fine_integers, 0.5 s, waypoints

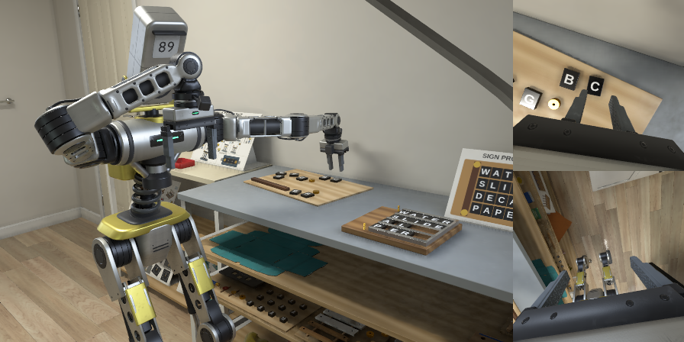R 385 -120 306, 0 0 -100, 0 -100 0, 110. L 161 794 73, -1 19 -98, 100 6 0, 40. Base. Camera 1195 -724 519, -68 69 -24, 71 70 -4
38507,-11983,30644,-31407,25,-7,11000,16057,79351,7252,-20579,-21750,-2019,3996,0,0,0

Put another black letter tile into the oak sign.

38550,-12002,30689,-31411,20,-1,11000,15066,80416,4530,-20429,-21734,-2155,3996,-3,-2,-1
